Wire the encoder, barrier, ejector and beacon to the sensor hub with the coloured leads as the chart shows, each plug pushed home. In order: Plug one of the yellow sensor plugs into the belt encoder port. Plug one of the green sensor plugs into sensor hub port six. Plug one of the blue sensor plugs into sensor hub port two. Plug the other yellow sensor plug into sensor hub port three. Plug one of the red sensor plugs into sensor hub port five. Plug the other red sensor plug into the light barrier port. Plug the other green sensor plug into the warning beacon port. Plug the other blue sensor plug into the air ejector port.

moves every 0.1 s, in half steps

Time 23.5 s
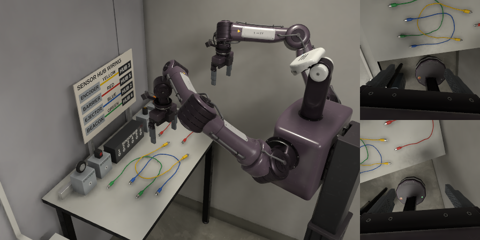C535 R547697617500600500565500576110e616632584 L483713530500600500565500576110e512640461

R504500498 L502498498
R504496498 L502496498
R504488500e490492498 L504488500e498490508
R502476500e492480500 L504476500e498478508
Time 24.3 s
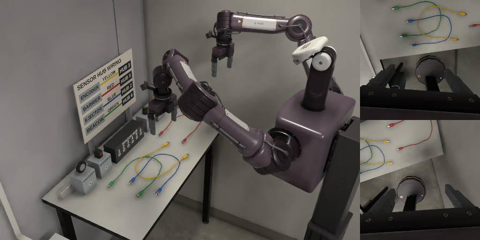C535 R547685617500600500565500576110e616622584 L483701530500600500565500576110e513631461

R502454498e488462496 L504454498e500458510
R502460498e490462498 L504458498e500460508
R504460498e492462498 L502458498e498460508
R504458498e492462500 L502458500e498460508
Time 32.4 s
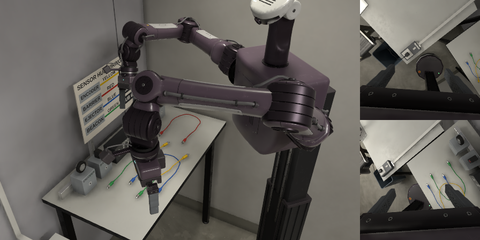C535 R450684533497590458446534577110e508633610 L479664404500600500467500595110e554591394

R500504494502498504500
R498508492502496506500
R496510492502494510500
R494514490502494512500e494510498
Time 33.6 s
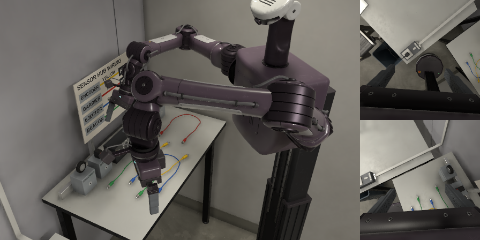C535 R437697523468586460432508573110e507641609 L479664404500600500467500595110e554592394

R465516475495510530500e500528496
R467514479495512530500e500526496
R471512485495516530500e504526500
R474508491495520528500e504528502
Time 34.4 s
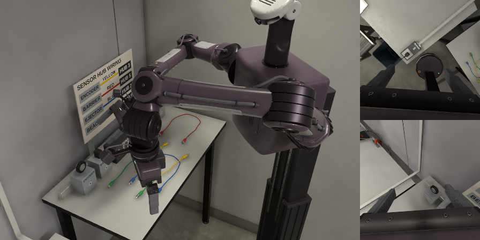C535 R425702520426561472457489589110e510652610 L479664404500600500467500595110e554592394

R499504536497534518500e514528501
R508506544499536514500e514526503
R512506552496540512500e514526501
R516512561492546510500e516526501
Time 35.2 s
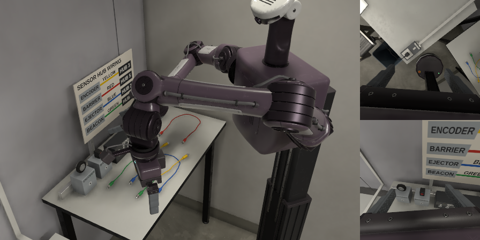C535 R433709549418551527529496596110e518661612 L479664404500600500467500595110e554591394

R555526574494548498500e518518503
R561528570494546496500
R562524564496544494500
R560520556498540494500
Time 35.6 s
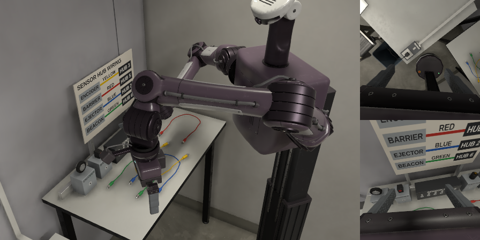C535 R446716564434555550559498580110e523663614 L479663404500600500467500595110e554592394

R558520546500534494500
R551516538500528496500
R543512530500524496500
R535508523500518496500
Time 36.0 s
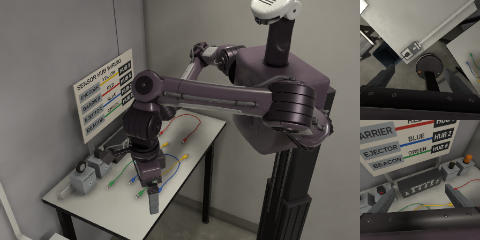C535 R456719572447558562574496567110e525663614 L479664404500600500467500595110e554592394

R527506515500512496500
R516502507500508498500
hold
R502498500
hold
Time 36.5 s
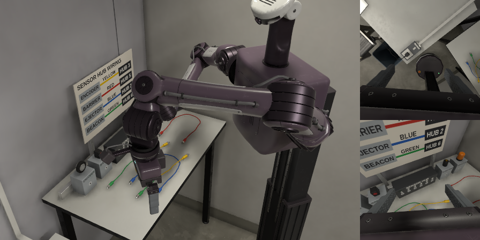C535 R459720573451559565577495563110e526664615 L479664404500600500467500595110e554592394

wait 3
R504496500
R506496500
hold
hold
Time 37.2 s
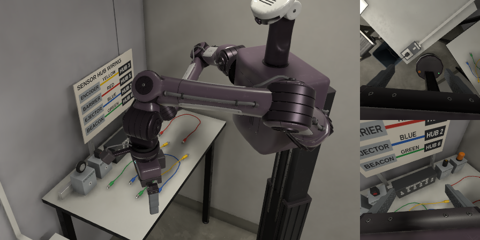C535 R459720573451559565577495563110e526663615 L479664404500600500467500595110e554592394

hold
R502498500
R496498502496506502500
R488500506490514506500
R479504515486522509500e513544485
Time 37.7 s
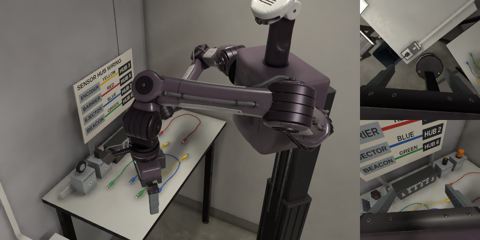C535 R457720574454560565582500558110e526666614 L479664404500600500467500595110e554592394

R475510523480532511500
R475516533474544511500
R480522543470552511500
R490536552468558509500
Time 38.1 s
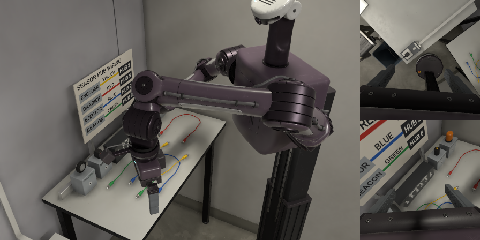C535 R451724581469569565594514530110e530679609 L479664404500600500467500595110e554592394

R506550560466562507500
R526562563464566505500
R546574560466568501500
R560584552468566497500
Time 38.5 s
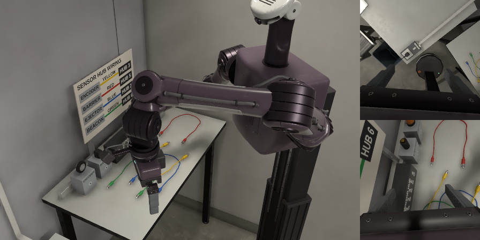C535 R458740596501586550594517470110e538694598 L479664404500600500467500595110e554592394

R570586539470562495500
R575580527474554493500
R571568515480544493500
R558552508486534495500
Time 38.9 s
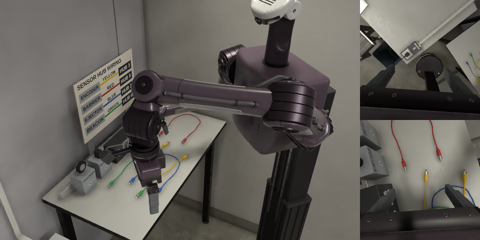C535 R473757602521594529575503434110e546704586 L479664404500600500467500595110e554592394

R540534502490522496500
R520514499496510496500
R508502500
hold
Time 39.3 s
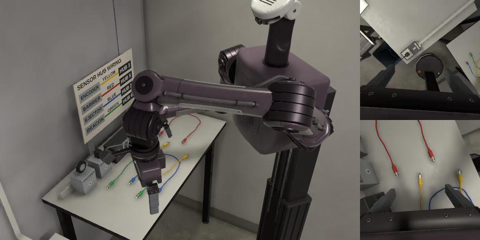C535 R476760602525594524570500429110e548705584 L479664404500600500467500595110e554592394

hold
hold
R504506502500500502460
R506516504500502502460
R506518504500502500460
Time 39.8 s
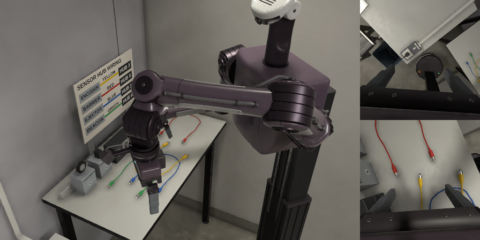C535 R477762602524594524570500429106e548706582 L479664404500600500467500595110e554592394

R506518504500500500460
R506520504500500500460
R508522506500500500460
R508522506500500502467
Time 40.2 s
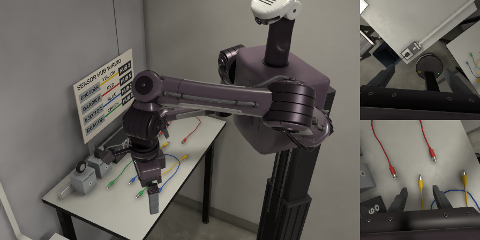C535 R478767604525594524570500428048e548708579 L479664404500600500467500595110e554592394

R508524506
R506524506
R506526506
R506534506500502500500
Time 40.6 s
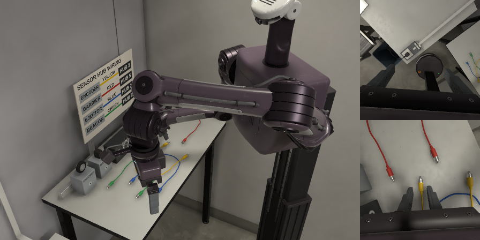C535 R479773605524594524570500428030e548709575 L479664404500600500467500595110e554592394

R506542504
R506542502
R504534500
R502524498
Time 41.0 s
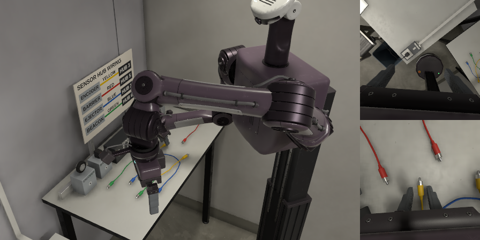C535 R480782606525594523569500428030e546711568 L479664404500600500467500595110e554592394

R502516500
hold
R502500500
hold
R502498500500500500470
hold
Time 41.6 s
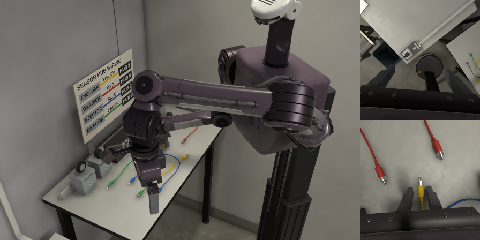C535 R479784606524594523569500428030e545712567 L479664404500600500467500595110e554592394

hold
hold
hold
hold
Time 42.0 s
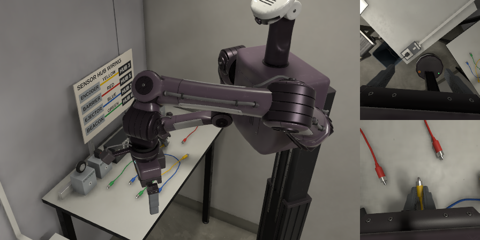C535 R479784606525594523569500428013e545712567 L479664404500600500467500595110e554592394

hold
hold
hold
hold
R498476494
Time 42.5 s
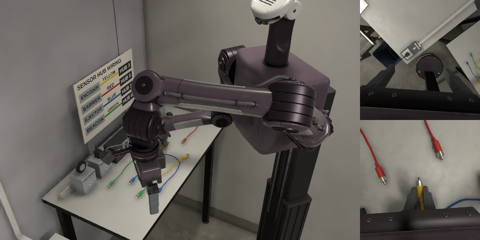C535 R479784606525594523569500428013e545712567 L479664404500600500467500595110e554592394

R494452490500496500500
R491434484500484500500
R491424480500470500500
R487418474500464500500
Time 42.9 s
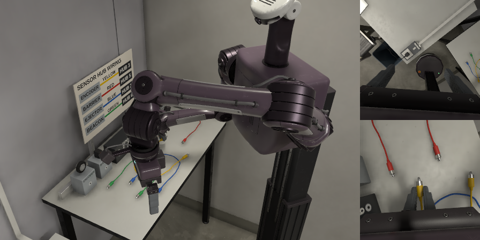C535 R477771603521594527578501437013e549709576 L479664404500600500467500595110e554592394

R483418467500464500500
R476426459500464500500
R468434451498462498500
R462446441498462498500
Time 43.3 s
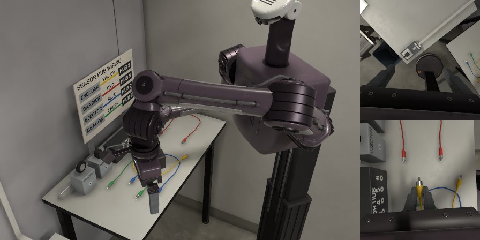C535 R471755594513594531592500461013e550704586 L479663404500600500467500595110e553592394

R457460434500464500500
R455474428500464502500
R453484426498462500500
R453494424498462500500
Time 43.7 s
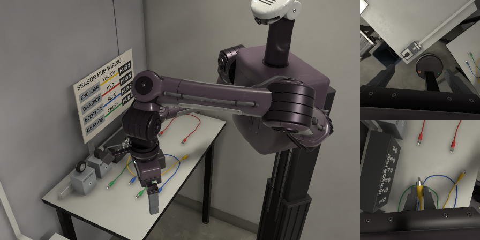C535 R461749578504594534599500489013e542704585 L479664404500600500467500595110e554592394

R453498424500464502500
R451498424500462502500
R451498424498462500500
R453500424498462500500
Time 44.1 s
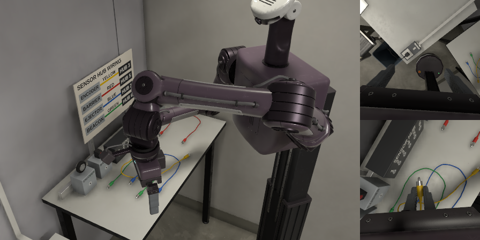C535 R450749562494594534598500517013e533706579 L479664404500600500467500595110e554592394

R453500426498464502500
R453502426498464502500
R453506426500462500500
R453512426500462500500
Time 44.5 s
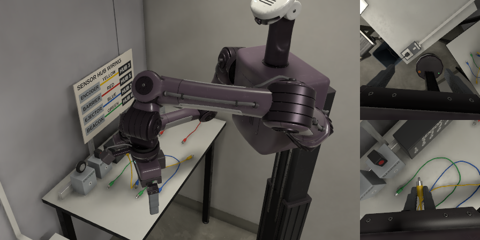C535 R439750545485594531590499544013e526707569 L479664404500600500467500595110e554592394

R453518426498462502500
R455526428498464502500
R457532432500464500500
R456540438500462500500
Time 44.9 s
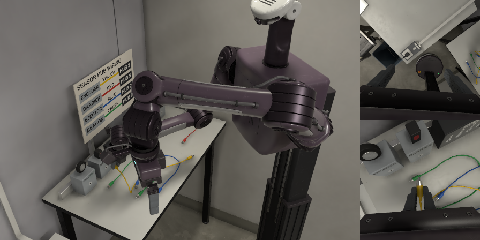C535 R429754531478594526576500565013e520707558 L479664404500600500467500595110e554592394

R456548444498462502500
R454552460498464502500
R453554476498468502500
R460552494498476500500
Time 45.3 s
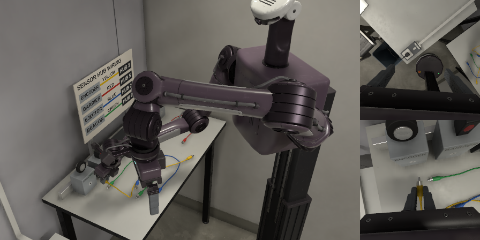C535 R419765520472594519555499584013e515705548 L479664404500600500467500595110e554592394

R466546507498482500500
R474534513
R484526513
R492512510
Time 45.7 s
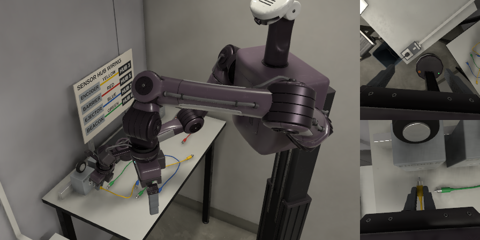C535 R411775520470594515545500589013e510703545 L479664404500600500467500595110e554591394

R500502506
hold
hold
hold
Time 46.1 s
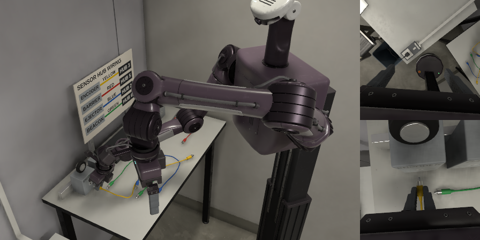C535 R411776521470594515546500589013e510702545 L479664404500600500467500595110e554591394

hold
R500498504
hold
hold
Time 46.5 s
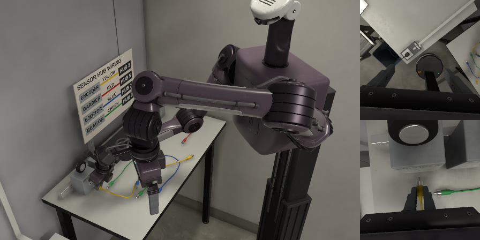C535 R410776521470594515546500589013e510702545 L479664404500600500467500595110e554592394

hold
R498498506
R492498510
R490498510
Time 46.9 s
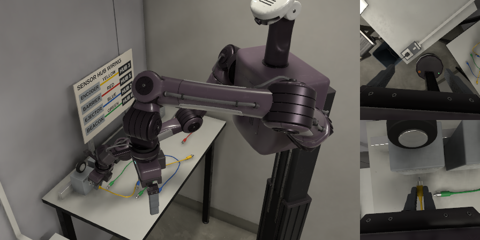C535 R409776522470594515546500589013e509702544 L479664404500600500467500595110e554591394

R490498508
R490498508
R492498506
R492498506
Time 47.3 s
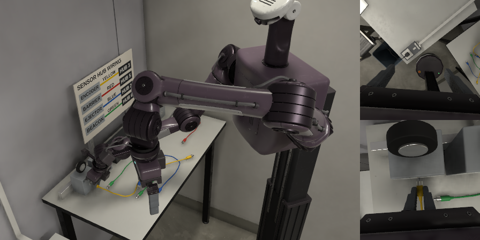C535 R407776524470594515546500589013e507700544 L479664404500600500467500595110e554591394

R488498508
R484498511500500502500
R482498511
R480498511
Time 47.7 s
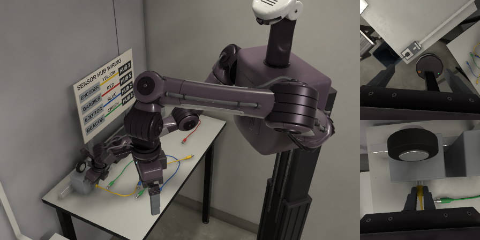C535 R406776524471595515546500589013e504698543 L480663403500600500467500595110e554592394

R484498511
R484498511
hold
hold
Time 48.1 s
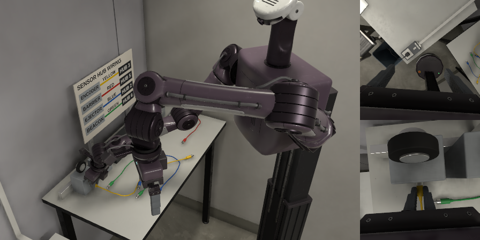C535 R405776525472595515545500589013e503697543 L480664403500600500467500595110e553592394

R492498506500500504517
R498498502
R500498502
hold
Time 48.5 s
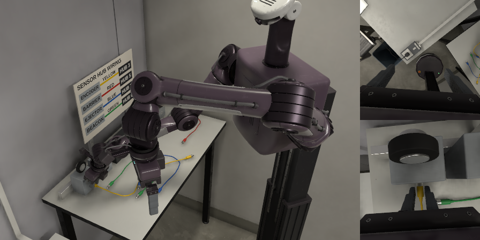C535 R404776525471594515546500589027e504698543 L479664404500600500468500595110e553592394

hold
R506494500
hold
hold
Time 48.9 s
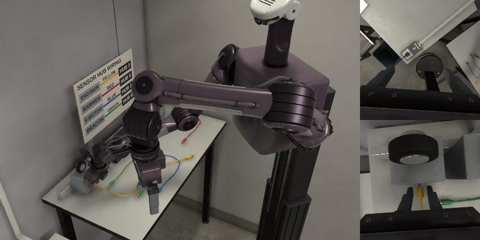C535 R405776525470594515545500589030e505699544 L479663404500600500467500595110e554591394

hold
hold
hold
hold
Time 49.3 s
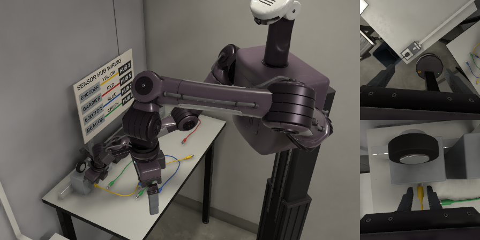C535 R405776525470594515545500589030e505699544 L479664404500600500467500595110e554592394

hold
hold
hold
hold
